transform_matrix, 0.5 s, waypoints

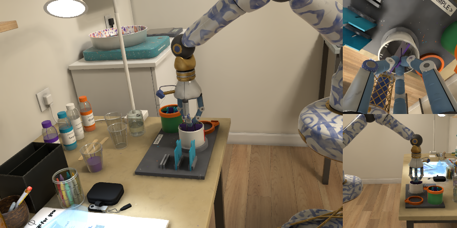R 565 -47 107, 0 3 -100, -25 -97 -3, 0, tips 0 -10 146, 6 4 145, -6 4 145. Camera 560 893 566, 6 -91 -41, -99 -2 -11
matrix: 0.967 -0.253 -0.004 0.565 -0.253 -0.967 0.029 -0.047 -0.011 -0.027 -1.000 0.107; gripper: 0.000; thumb: 0.000 -0.010 0.146; index: 0.006 0.004 0.145; middle: -0.006 0.004 0.145

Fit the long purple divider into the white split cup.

matrix: 0.967 -0.254 -0.001 0.564 -0.254 -0.967 0.029 -0.047 -0.009 -0.028 -1.000 0.098; gripper: 0.004; thumb: 0.000 0.009 0.134; index: -0.002 -0.009 0.137; middle: 0.002 -0.011 0.136
